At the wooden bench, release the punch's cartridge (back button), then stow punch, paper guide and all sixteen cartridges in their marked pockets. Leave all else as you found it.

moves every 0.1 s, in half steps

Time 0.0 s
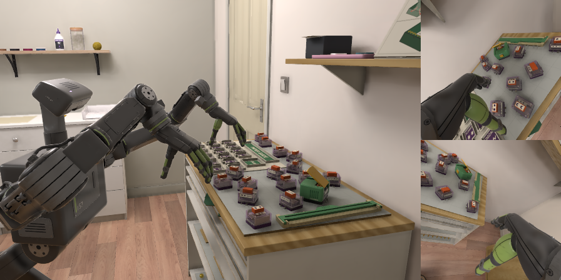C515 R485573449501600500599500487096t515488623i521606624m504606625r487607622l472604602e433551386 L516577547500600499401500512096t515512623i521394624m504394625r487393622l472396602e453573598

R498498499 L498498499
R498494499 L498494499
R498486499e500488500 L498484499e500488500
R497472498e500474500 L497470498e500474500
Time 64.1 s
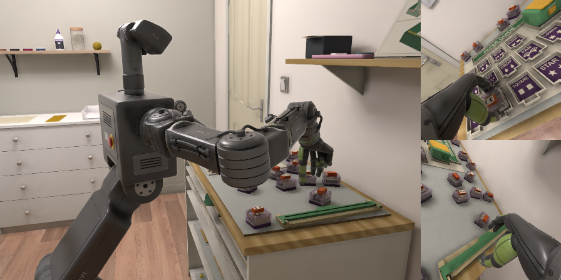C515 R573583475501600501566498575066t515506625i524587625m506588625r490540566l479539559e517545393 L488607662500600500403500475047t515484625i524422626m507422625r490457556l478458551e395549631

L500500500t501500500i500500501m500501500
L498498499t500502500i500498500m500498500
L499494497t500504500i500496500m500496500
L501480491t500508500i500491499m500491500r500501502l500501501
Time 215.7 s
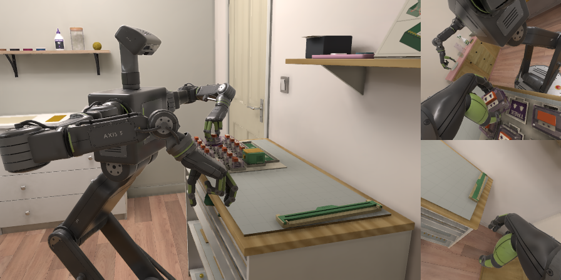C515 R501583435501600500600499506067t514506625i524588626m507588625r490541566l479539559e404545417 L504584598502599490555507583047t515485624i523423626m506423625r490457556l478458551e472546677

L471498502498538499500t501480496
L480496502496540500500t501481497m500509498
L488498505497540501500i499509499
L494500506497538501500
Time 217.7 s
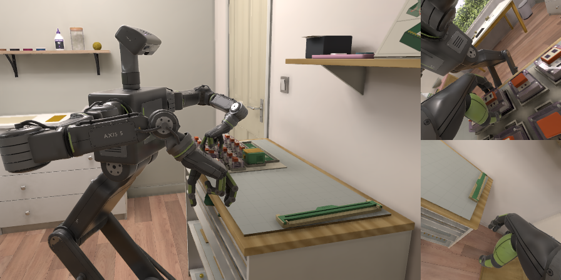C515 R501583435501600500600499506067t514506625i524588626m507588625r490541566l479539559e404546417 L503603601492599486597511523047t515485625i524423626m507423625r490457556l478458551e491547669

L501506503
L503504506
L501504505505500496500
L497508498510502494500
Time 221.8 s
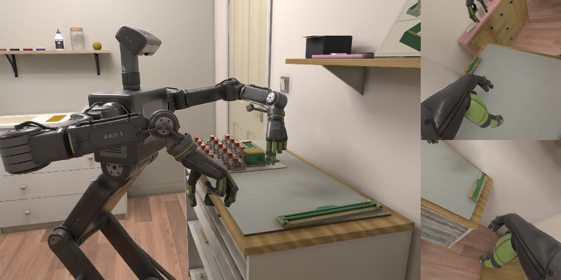C515 R501584435501600500600499506067t514506625i524588626m507588625r490541566l479539559e404546417 L558591546501600508516492598068t515494625i524412626m506412626r490460566l479461560e525536627

L561500442504462498500
L560496444503462499500
L558498448503464499500
L551500455501468498500
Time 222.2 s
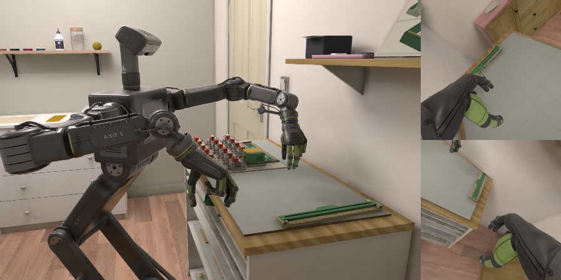C515 R501584435501600500600499506067t514506625i524588626m507588625r490541566l479539559e403546417 L573591532498599510485489598068t515494625i524412626m506412626r490460566l479461560e529534611

L540500463501474498500
L527498476501484498500
L516498488501490498500
L506498497
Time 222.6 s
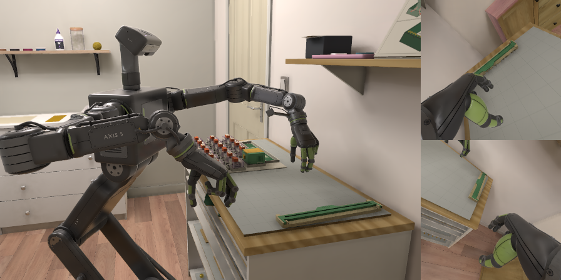C515 R501584435501600500600499506067t514506625i524588626m507588625r490541566l479539559e403546417 L580591526497599511471489595068t515494625i524412626m506412626r490460566l479461560e529535602

hold
hold
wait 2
L498496503
hold
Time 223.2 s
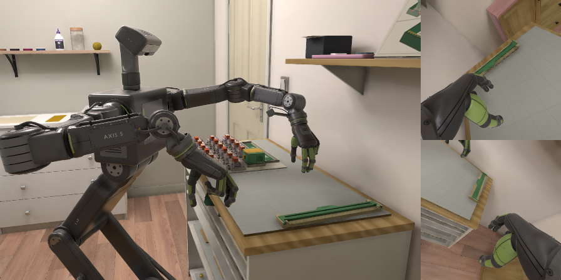C515 R501584435501600500600499506067t514506625i524588626m507588625r490541566l479539559e403546417 L580591526497599511471489595068t515494625i524412626m506412626r490460566l479461560e529535602

hold
hold
L498498503 B502497500
B507488500
B514476500
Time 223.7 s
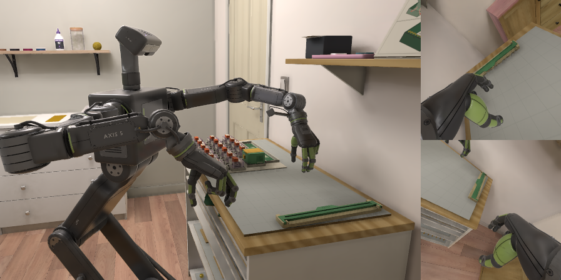C515 R501583434501600500600499506067t514506625i524588626m507588625r490541566l479539559e404546415 L580591526497599511471489595068t515494625i524412626m506412626r490460566l479461560e530535600

B521464499
B527454499
B530449499
B531447500
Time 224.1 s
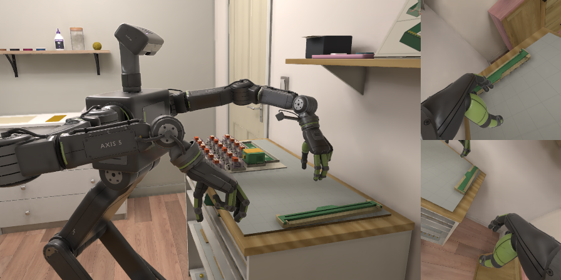C515 R507584412501600500600499506067t514506625i524588626m507588625r490541566l479539559e409546395 L585591503497599511471489595068t515494625i524412626m506412626r490460566l479461560e535535579

B530450499
B526455499
B521464499
B515475500
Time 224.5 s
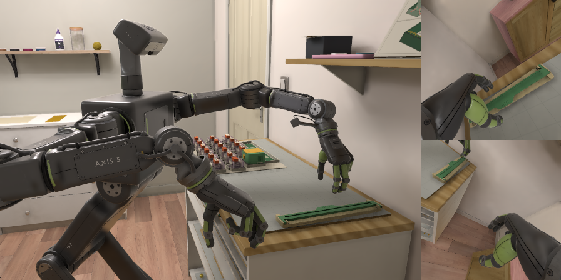C515 R512584389501600500600499506067t514506625i524588626m507588625r490541566l479539559e414546373 L591591480497599511471488595068t515494625i524412626m506412626r490460566l479461560e540534558

B507488500
hold
hold
hold
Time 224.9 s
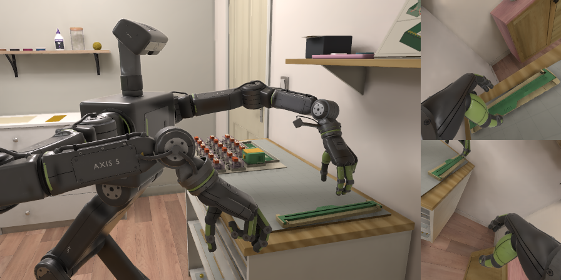C515 R512583387501600500600499506067t514506625i524588626m507588625r490541566l479539559e415546369 L592591478497599511471489595068t515494625i524412626m506412626r490460566l479461560e541534555

hold
hold
hold
hold
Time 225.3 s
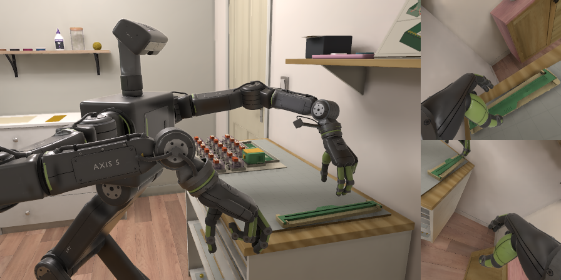C515 R513584386501600500600499505067t514506625i524588626m507588625r490541566l479539559e415546369 L592591477497599511471488595068t515494625i524412626m506412626r490460566l479461560e541535554

hold
hold
L498514503
L499532502
